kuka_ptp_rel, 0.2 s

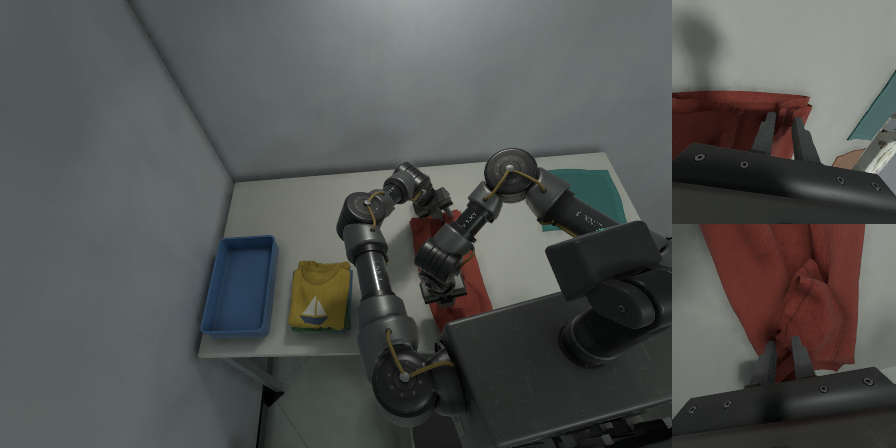R joints 96 -23 -114 103 -71 7 41, 315 50 44, -2 -19 -98, -11 -97 19, 22. L joints 85 1 -113 61 -41 22 -27, 598 -61 32, -5 -50 -87, -9 -86 50, 24. Torso joints 702. Base. Camera -32 305 1074, 56 -1 -83, -22 -97 -14

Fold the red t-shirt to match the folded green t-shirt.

R: PTP_REL {A1 0.69, A2 1.22, A3 1.49, A4 1.70, A5 0.75, A6 -1.31, A7 0.56}
R: GRIP(26.7)
L: PTP_REL {A1 1.40, A2 0.90, A3 -0.29, A4 1.50, A5 -1.55, A6 -0.10, A7 0.30}
L: GRIP(25.5)
